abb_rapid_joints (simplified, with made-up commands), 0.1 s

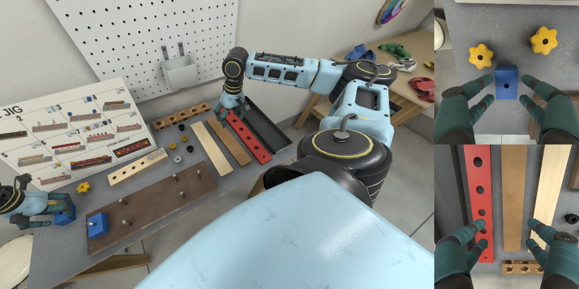R joints 64 82 -67 113 85 -88 -50, 412 -372 122, 0 0 -100, 16 99 0, 63, tips 19 -40 131, 19 40 131, -19 40 131, -19 -39 131. L joints 98 49 -119 90 -84 67 -63, 508 275 48, 0 0 -100, -20 -98 0, 43, tips 19 31 131, 19 -28 131, -19 -29 131, -19 29 130. Torso joints 685. Base. Camera 108 -47 573, 43 -37 -82, -64 -76 0
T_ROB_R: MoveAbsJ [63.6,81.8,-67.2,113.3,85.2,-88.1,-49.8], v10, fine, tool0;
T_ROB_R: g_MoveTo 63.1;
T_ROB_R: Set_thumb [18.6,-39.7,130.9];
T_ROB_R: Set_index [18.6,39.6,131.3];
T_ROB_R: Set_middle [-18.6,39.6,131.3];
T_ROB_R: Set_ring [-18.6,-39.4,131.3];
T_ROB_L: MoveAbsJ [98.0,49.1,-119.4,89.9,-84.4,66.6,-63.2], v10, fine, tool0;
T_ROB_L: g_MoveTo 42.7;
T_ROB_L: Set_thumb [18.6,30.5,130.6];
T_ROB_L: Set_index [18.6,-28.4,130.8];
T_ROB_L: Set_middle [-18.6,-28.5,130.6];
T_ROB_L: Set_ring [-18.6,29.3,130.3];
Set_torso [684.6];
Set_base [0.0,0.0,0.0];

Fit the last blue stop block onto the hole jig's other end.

T_ROB_R: g_MoveTo 63.2;
T_ROB_R: Set_thumb [18.6,-39.9,130.9];
T_ROB_R: Set_index [18.6,40.0,131.3];
T_ROB_R: Set_middle [-18.6,40.0,131.3];
T_ROB_R: Set_ring [-18.6,-39.8,131.3];
T_ROB_L: MoveAbsJ [95.7,47.7,-119.7,87.8,-84.9,64.6,-62.9], v100, fine, tool0;
T_ROB_L: g_MoveTo 35.1;
T_ROB_L: Set_thumb [18.6,27.5,131.1];
T_ROB_L: Set_index [18.6,-25.8,130.6];
T_ROB_L: Set_middle [-18.6,-26.1,130.3];
T_ROB_L: Set_ring [-18.6,26.3,130.1];
Set_base [0.1,0.0,0.0];
